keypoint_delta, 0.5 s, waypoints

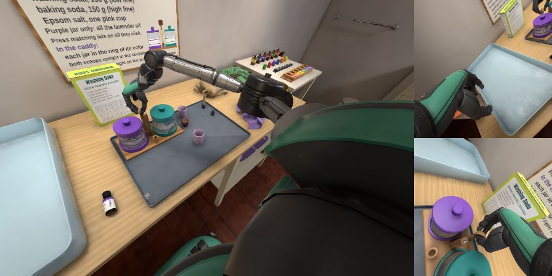R -242 377 479, 2 100 0, -100 2 6, 8, tips 15 33 124, 24 56 125, 6 56 125, -10 43 55, -22 41 51. L -523 196 -77, 2 100 0, 45 -1 -89, 29, tips 15 -17 124, 15 -78 125, 6 -44 74, -10 -40 66, -22 -39 59. Base. Head -42 42. Camera 494, 6 73 68, 100 -8 0

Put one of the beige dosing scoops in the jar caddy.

R500501500508500500491500501t500495500i500505500m500506500r500500500l500500500 L500500500498500505502500497t500500500i500500500m500500500r500500500l500500500 B500500500
